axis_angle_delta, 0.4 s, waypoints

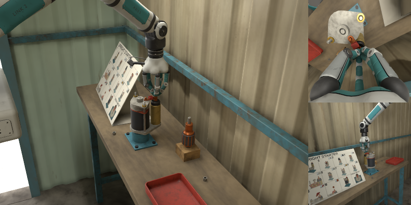R 691 200 212, 0 0 -100, 100 -2 0, 1, tips 0 -6 146, 10 -2 148, 4 7 146, -7 7 147, -9 -4 147. Camera 132 -825 757, 42 78 -45, 88 -47 0

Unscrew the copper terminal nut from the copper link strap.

position: -0.1 -0.1 -0.7; rotation: 0.00 0.00 1.00 48.8; gripper: 0.0; thumb: 0.0 1.2 -0.7; index: -2.1 0.6 -1.4; middle: -0.9 -1.4 -1.1; ring: 1.2 -1.4 -1.2; little: 1.8 0.7 -1.3
